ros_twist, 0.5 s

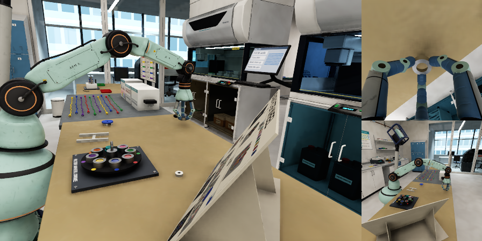R 629 -70 46, 1 0 -100, 100 -8 1, 28, tips 0 -22 145, 19 12 146, -19 11 145. Base. Camera -86 -878 328, 63 73 -27, 76 -65 4

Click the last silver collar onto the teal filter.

twist: {linear: {x: -0.230, y: -0.077, z: 0.024}, angular: {x: 0.00, y: 0.00, z: 0.59}}
gripper: {position: 0.013}
thumb: {thumb_x: 0.000, thumb_y: 0.000, thumb_z: 0.000}
index: {index_x: 0.000, index_y: 0.000, index_z: 0.000}
middle: {middle_x: 0.000, middle_y: 0.000, middle_z: 0.000}
cmd_vel: {linear: {x: 0.000, y: 0.000}, angular: {z: 0.000}}
